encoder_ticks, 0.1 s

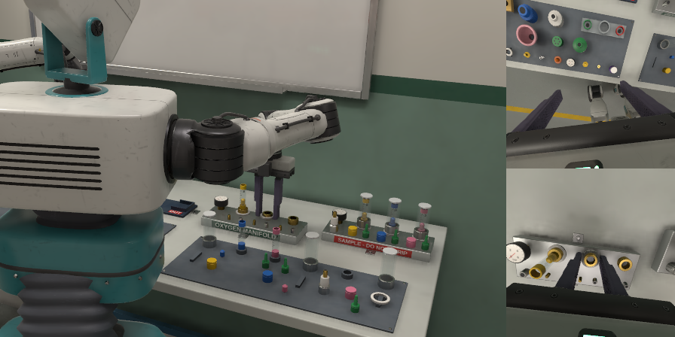R joints 90 38 -108 65 -82 74 -136, 575 -305 803, 0 0 -100, -30 -95 0, 40. L joints 104 40 -83 117 -73 99 -101, 366 142 1008, 0 0 -100, 0 -100 0, 128. Torso joints 323. Base. Camera -821 -373 1435, 94 8 -34, 9 -100 3
3073,2475,820,2787,1112,2889,502,40,3234,2509,1106,3381,1222,3179,897,128,323,0,0,2048

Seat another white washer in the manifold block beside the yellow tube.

3068,2474,820,2786,1111,2885,501,36,3234,2509,1106,3381,1222,3179,897,128,323,0,0,2048
